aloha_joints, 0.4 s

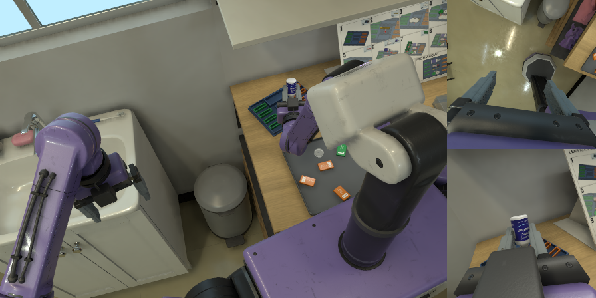R joints 108 -12 8 90 -111 -92 -167, 656 -223 928, 89 -45 -3, -45 -89 0, 31. L joints 159 80 60 120 9 -158 -67, 340 341 1205, 0 0 -100, 0 -100 0, 94. Torso joints 768. Base. Camera -71 197 1827, 56 -12 -82, -39 -91 -14
[2.767, 1.391, 1.049, 2.092, 0.159, -2.761, -1.165, 1.00, 1.885, -0.210, 0.140, 1.565, -1.930, -1.610, -2.921, 0.32, 0.768, 0.000, 0.000, 0.000]

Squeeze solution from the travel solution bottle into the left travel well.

[2.767, 1.391, 1.050, 2.092, 0.159, -2.761, -1.165, 1.00, 1.885, -0.210, 0.140, 1.565, -1.930, -1.611, -2.921, 0.01, 0.768, 0.000, 0.000, 0.000]
